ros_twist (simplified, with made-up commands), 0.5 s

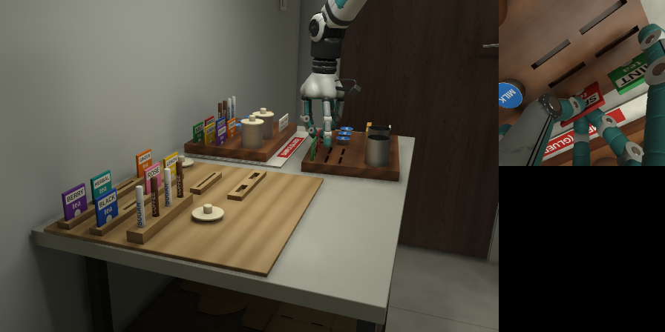R 531 -427 870, 2 3 -100, 99 12 2, 4, tips 0 -8 146, 90 -29 145, 6 9 147, -7 8 148, -89 -29 145. Base. Camera 292 701 1174, 33 -88 -33, -93 -36 1

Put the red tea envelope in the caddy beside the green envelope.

twist: {linear: {x: 0.001, y: -0.001, z: -0.002}, angular: {x: 0.00, y: 0.00, z: 0.00}}
gripper: {position: 0.008}
thumb: {thumb_x: 0.000, thumb_y: -0.018, thumb_z: 0.008}
index: {index_x: 0.000, index_y: 0.000, index_z: 0.000}
middle: {middle_x: 0.012, middle_y: 0.015, middle_z: 0.009}
ring: {ring_x: -0.012, ring_y: 0.015, ring_z: 0.009}
little: {little_x: 0.000, little_y: 0.000, little_z: 0.000}
cmd_vel: {linear: {x: 0.000, y: 0.000}, angular: {z: 0.000}}
